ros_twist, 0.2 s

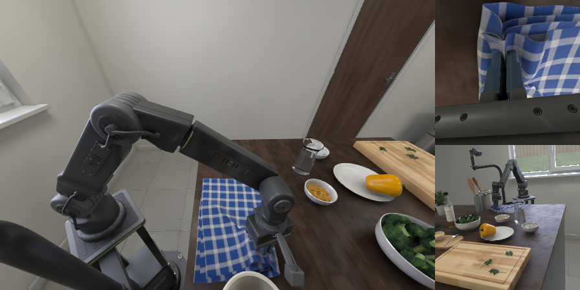R 281 -423 48, -10 -9 -99, -88 48 4, 4. Camera 83 -440 492, 59 55 -59, 69 -73 0

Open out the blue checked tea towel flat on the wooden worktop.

twist: {linear: {x: 0.010, y: 0.008, z: 0.021}, angular: {x: -0.11, y: 0.09, z: -0.05}}
gripper: {position: 0.000}
